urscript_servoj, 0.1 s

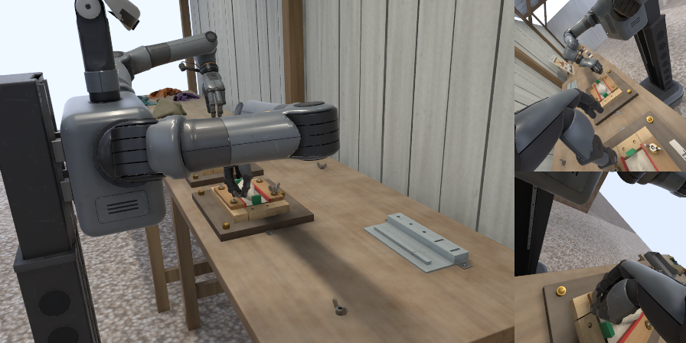R joints 86 42 -77 118 116 -55 -44, 356 100 103, 0 0 -100, -61 79 0, 7, tips 17 33 124, 24 58 125, 6 55 124, -14 43 56. L joints 62 108 -59 77 144 -103 -95, 416 539 242, 1 0 -100, 0 100 0, 71, tips 16 -3 123, 27 -90 125, 6 -90 125, -13 -40 66. Torso joints 618. Base. Camera 23 -981 542, 32 89 -32, 93 -36 -6
servoj([1.5030, 0.7361, -1.3480, 2.0624, 2.0234, -0.9666, -0.7644]) # right
rq_move(236) # right
set_thumb([0.017, 0.033, 0.124]) # right
set_index([0.024, 0.058, 0.125]) # right
set_middle([0.006, 0.055, 0.124]) # right
set_ring([-0.014, 0.043, 0.056]) # right
servoj([1.0852, 1.8883, -1.0242, 1.3462, 2.5071, -1.7945, -1.6641]) # left
rq_move(67) # left
set_thumb([0.016, -0.003, 0.123]) # left
set_index([0.027, -0.090, 0.125]) # left
set_middle([0.006, -0.090, 0.125]) # left
set_ring([-0.013, -0.040, 0.066]) # left
set_torso([0.618])
set_base([0.000, 0.000, 0.0000])

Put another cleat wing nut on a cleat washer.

servoj([1.5132, 0.6133, -1.3326, 1.9671, 2.0399, -1.0181, -0.8260]) # right
rq_move(255) # right
set_thumb([0.017, 0.047, 0.120]) # right
set_index([0.023, 0.051, 0.122]) # right
set_middle([0.006, 0.049, 0.121]) # right
set_ring([-0.013, 0.043, 0.056]) # right
servoj([1.0888, 1.8893, -1.0208, 1.3472, 2.5076, -1.7988, -1.6577]) # left
rq_move(66) # left
set_index([0.028, -0.090, 0.125]) # left
set_torso([0.616])
set_base([0.000, 0.000, 0.0002])
